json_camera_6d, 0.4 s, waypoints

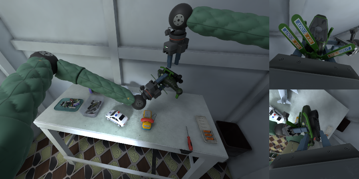R 200 -134 570, 10 71 69, 87 -41 29, 39. L 184 -59 631, 77 -63 4, -40 -54 -74, 57. Base. Head 9 39. Camera 685, 0 -77 -64
{"right": {"position": [0.200, -0.134, 0.570], "rotation": [-0.488, -0.571, 0.660, 0.867, -0.406, 0.289], "gripper": 0.039}, "left": {"position": [0.184, -0.059, 0.631], "rotation": [-0.493, -0.557, 0.669, -0.400, -0.537, -0.742], "gripper": 0.057}, "base": [0.000, 0.000, 0.000], "head": [0.164, 0.681]}

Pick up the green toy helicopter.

{"right": {"position": [0.284, -0.099, 0.523], "rotation": [-0.349, -0.732, 0.584, 0.934, -0.318, 0.160], "gripper": 0.042}, "left": {"position": [0.164, -0.073, 0.598], "rotation": [-0.235, -0.552, 0.800, -0.794, -0.365, -0.485], "gripper": 0.047}, "base": [0.000, 0.000, 0.000], "head": [0.165, 0.680]}
